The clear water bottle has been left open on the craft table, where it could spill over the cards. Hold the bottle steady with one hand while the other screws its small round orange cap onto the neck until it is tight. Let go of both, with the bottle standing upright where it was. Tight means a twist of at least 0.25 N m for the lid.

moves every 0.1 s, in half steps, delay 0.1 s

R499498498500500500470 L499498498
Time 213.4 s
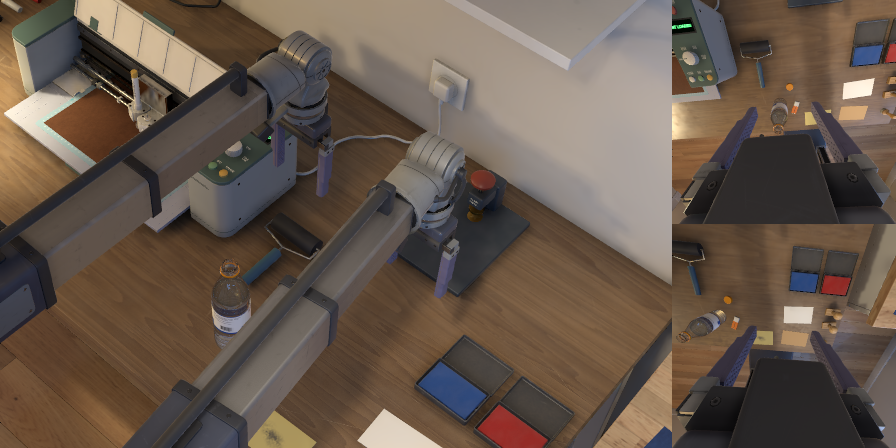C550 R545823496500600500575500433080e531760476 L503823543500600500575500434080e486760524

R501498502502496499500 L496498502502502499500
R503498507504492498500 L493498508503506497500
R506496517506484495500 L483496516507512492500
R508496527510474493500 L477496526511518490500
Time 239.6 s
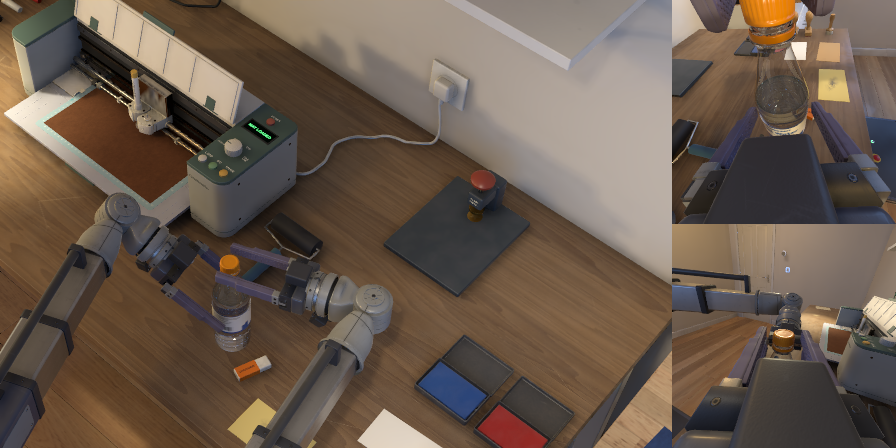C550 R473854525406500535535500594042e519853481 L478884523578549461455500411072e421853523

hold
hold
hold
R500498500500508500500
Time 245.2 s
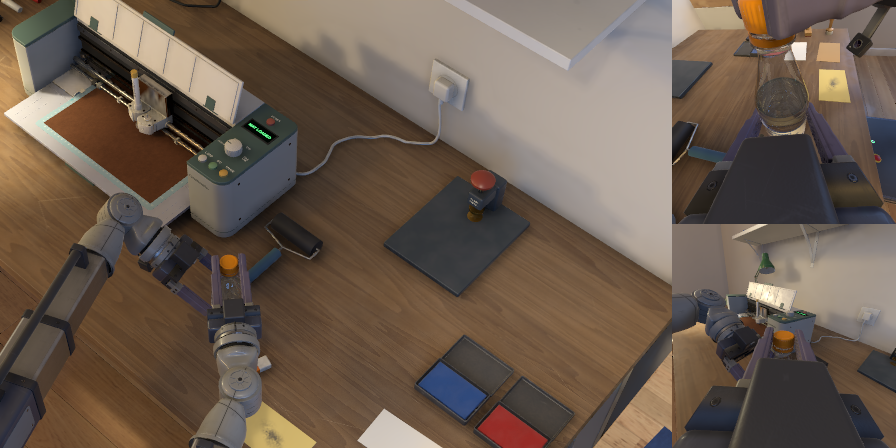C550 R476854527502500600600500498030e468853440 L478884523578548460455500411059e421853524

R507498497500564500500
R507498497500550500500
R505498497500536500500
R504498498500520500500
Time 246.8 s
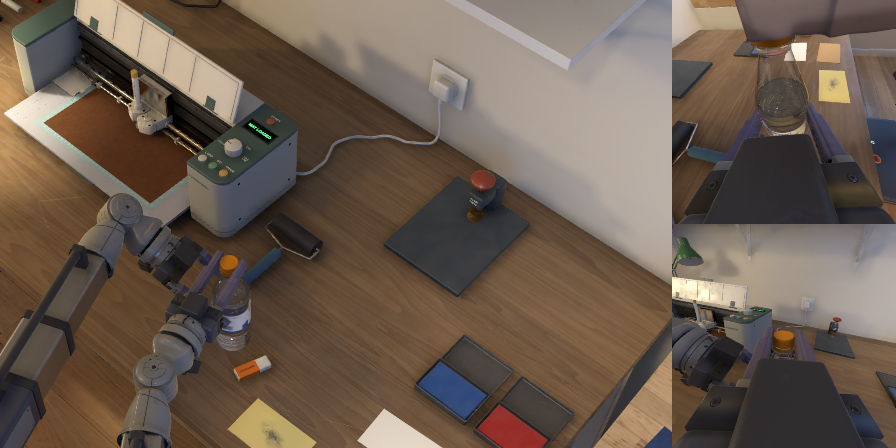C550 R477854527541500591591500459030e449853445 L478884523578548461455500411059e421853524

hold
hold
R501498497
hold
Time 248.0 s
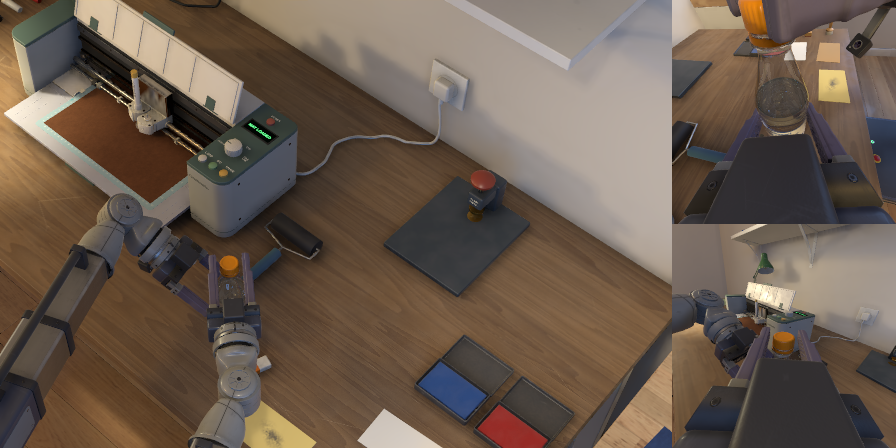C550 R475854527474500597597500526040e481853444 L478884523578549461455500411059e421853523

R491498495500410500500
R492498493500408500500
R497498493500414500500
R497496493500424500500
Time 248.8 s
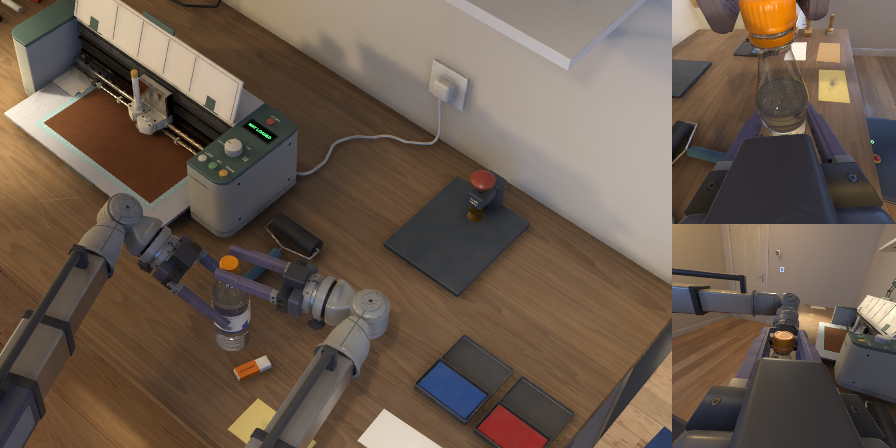C550 R473854525407500536536500593035e519853481 L478884523578548460455500411059e421853523

hold
hold
R500498500502504499500
R500498500500508500500
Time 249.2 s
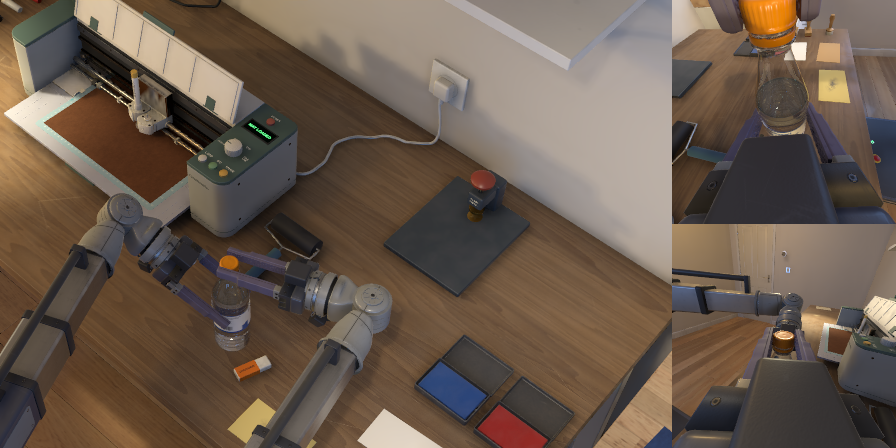C550 R473854525406500535535500594031e519853481 L478884523578548460455500411059e421853524

R501498502500514500490
R501498502500522500500
R501498502500532500500
R501498502502538499500
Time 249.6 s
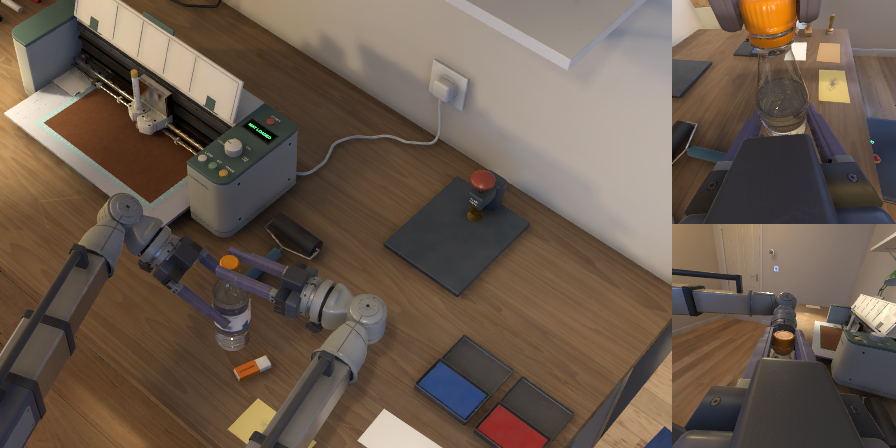C550 R473854526413500549549500587030e515853473 L478884523578548460455500411059e421853524

R502498504502546499500
R502496504500550500500
R502498504500556500500
R502498504500558500500
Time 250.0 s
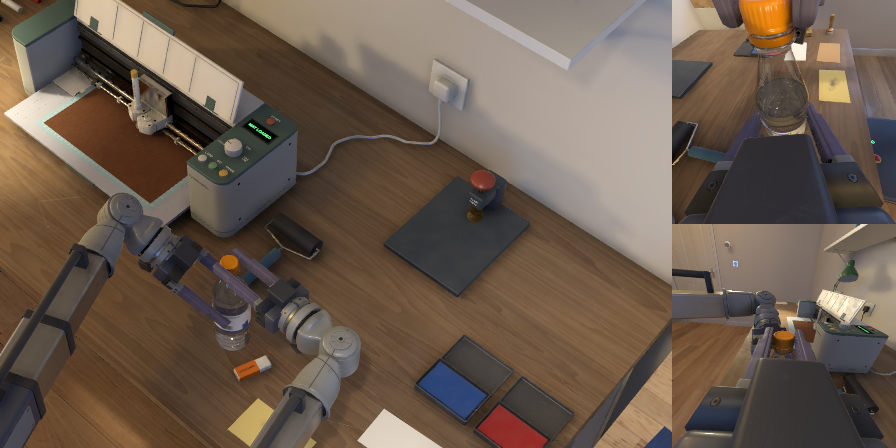C550 R474854526435500576576500565030e502853457 L478884523578548460455500411059e421853524

R504498505500562500500
R506498504500562500500
R505498502500562500500
R505498502500560500500
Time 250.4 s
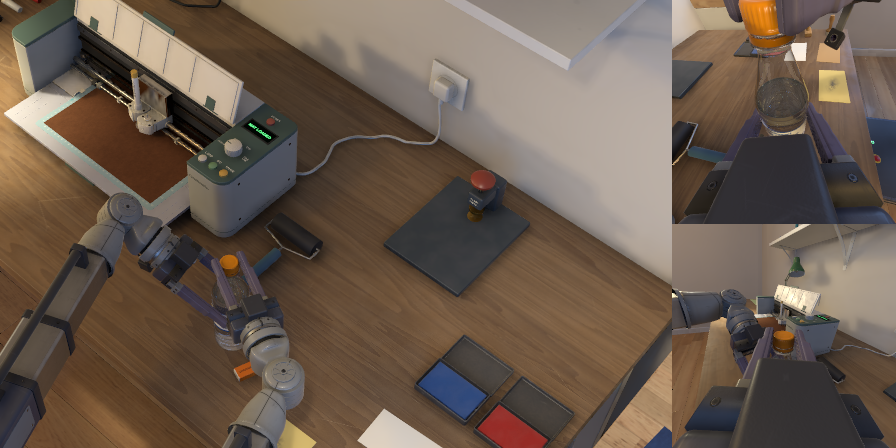C550 R475854527473500596596500527030e482853443 L478884523578548460455500411059e421853524

R505498502500558500500
R507498501500556500500
R506496499502550499500
R504500500500538500500
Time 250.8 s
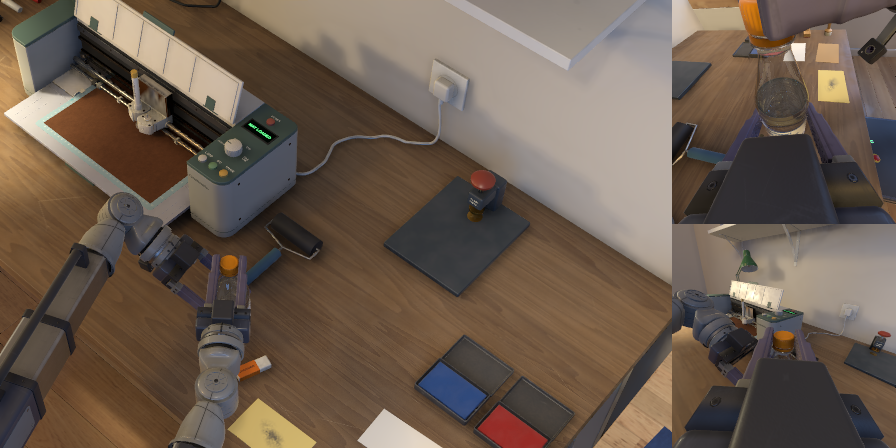C550 R476853527511500599599500489030e463853440 L479884523578548459454500411059e422853524

R503500501500530500500
R505498502500530500500
R504496500502532499500
R504498500500530500500
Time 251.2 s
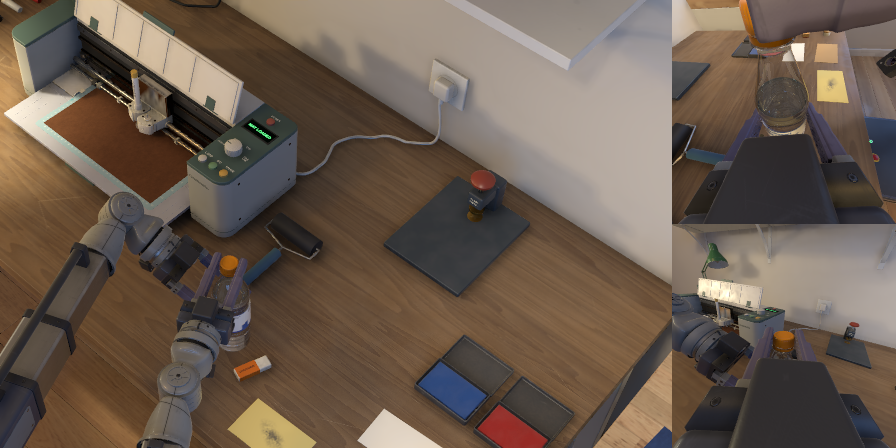C550 R476854527531500595595500469031e454853442 L478884522577548458453500412059e422853525

R504498498500524500500
R504498498501516502500
hold
hold
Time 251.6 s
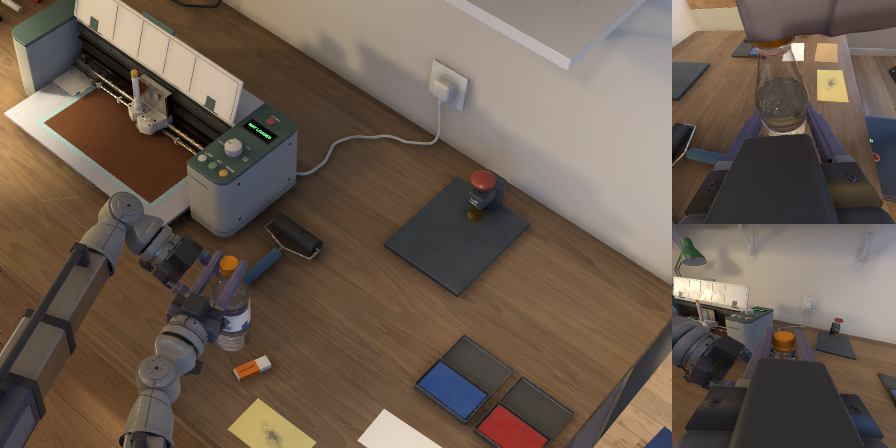C550 R477854527540500592592500460031e450853444 L478884522577548459453500412059e422853524

hold
R499496498502504499525 L502498499500496500521
hold
hold
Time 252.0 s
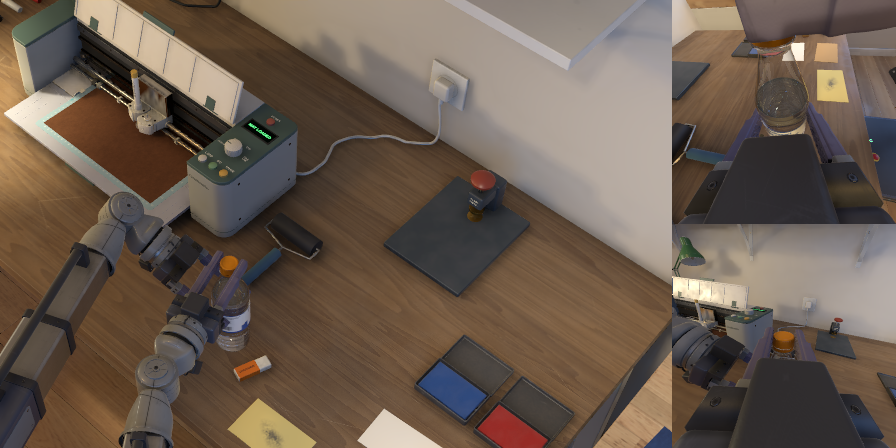C550 R477854527540500592592500460030e450853444 L478884522577548459453500412059e422853524

hold
R502498499
hold
hold
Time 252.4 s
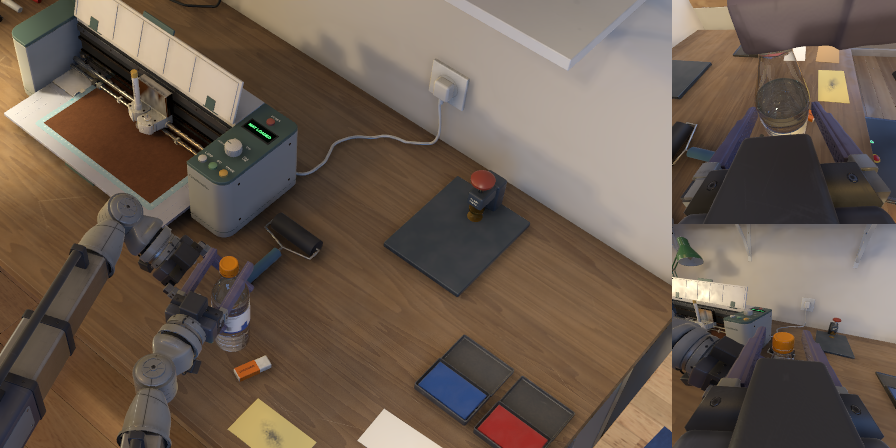C550 R477854527541500591591500459056e449853445 L479884523578548460455500411080e422853524

hold
R498498496 L498496501
R493498490500502500500 L490492502498498496500
R486498480500504500500 L479486507497498495500
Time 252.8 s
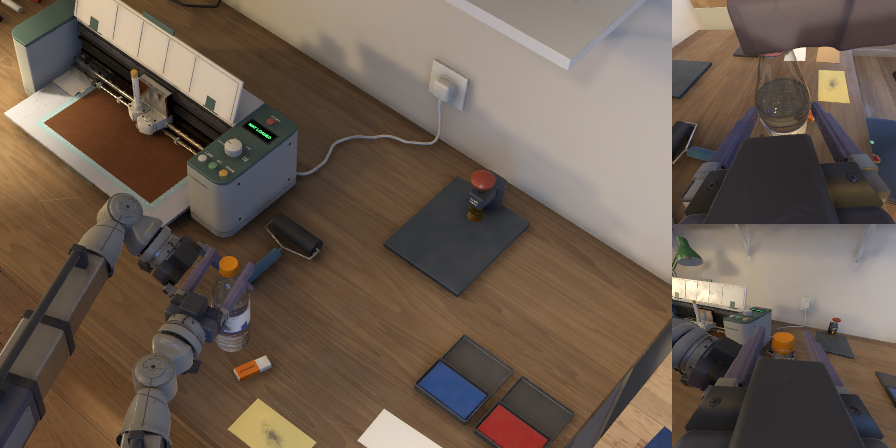C550 R476854526542500591591500458056e449853444 L478883523578548460455500411080e421853524

R480498467500508500500 L466480511496498491500
R473498455500510500500 L454474519495496489500
R465498448500514500500 L444468522493496485500
R463498444500514500500 L438462524492496484500
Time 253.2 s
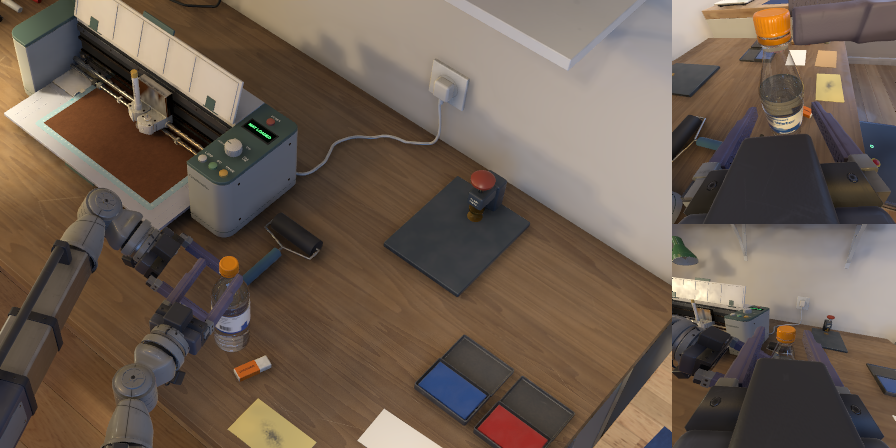C550 R471854518548500588588500452056e441853438 L469879527583540461457500410080e411853527

R462498442500514500500 L438462524492496484500
R465500443500514500500 L441462525492496484500
R468498449500512500500 L447466520495496485500
R473498460500510500500 L457470517496496486500
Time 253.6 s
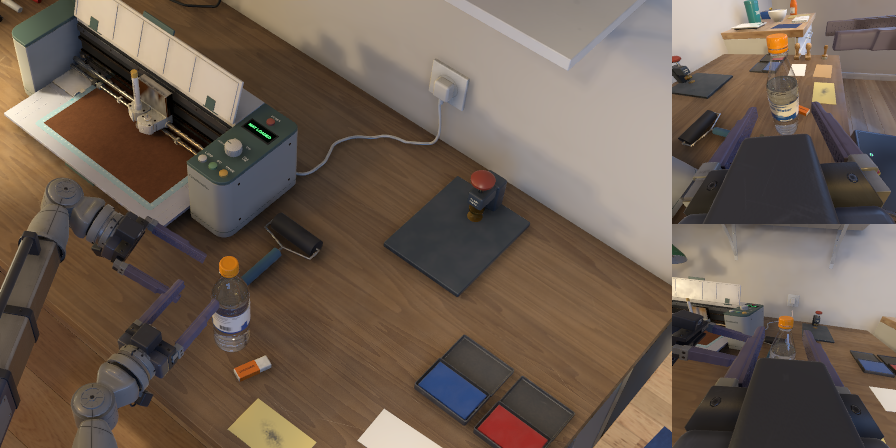C550 R463854507556500583583500444056e431853430 L457872532588529462460500408080e398853531

R481498469500508500500 L468478512496498491500
R489500481500506500500 L479486507497498495500
R496500491
hold
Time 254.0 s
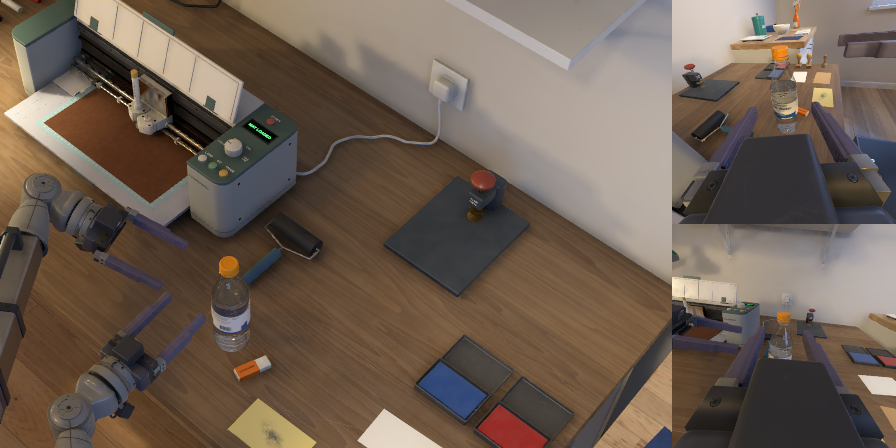C550 R460854503560500580580500440056e427853428 L452869534590524463462500408080e393853532

R502498499 L502498499
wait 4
L503498501
hold
hold
hold
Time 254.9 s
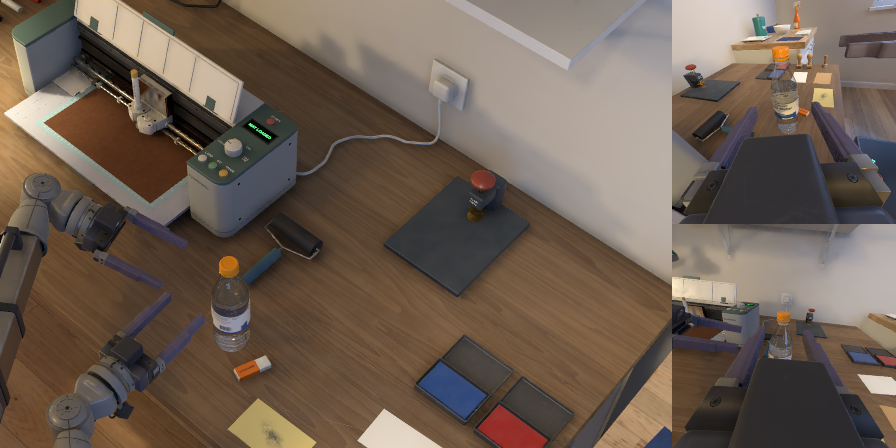C550 R460854503560500580580500440056e427853428 L452869534590524463461500408080e393853532

hold
hold
hold
hold
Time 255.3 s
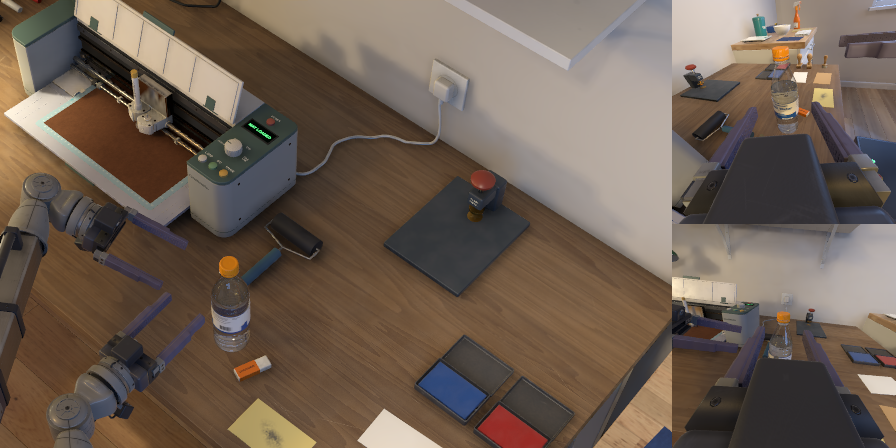C550 R460854503560500580580500440056e427853428 L452869534590524463461500408080e393853532

hold
hold
hold
hold
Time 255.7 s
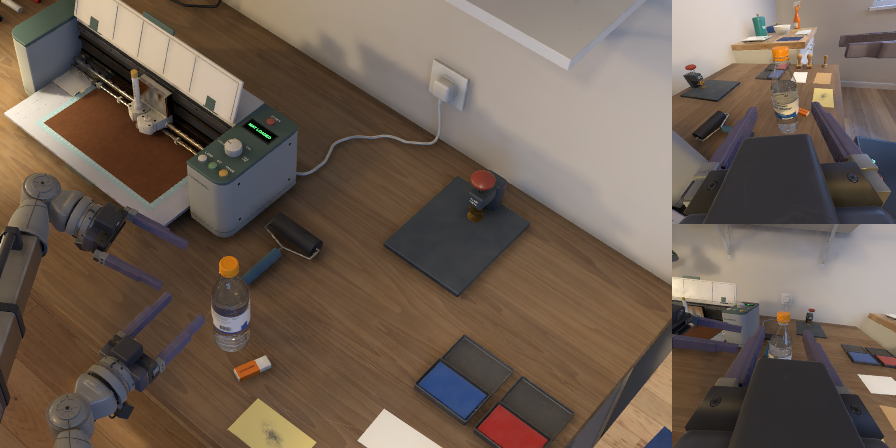C550 R460854503560500580580500440056e427853428 L452869534590524463461500408080e393853532

done
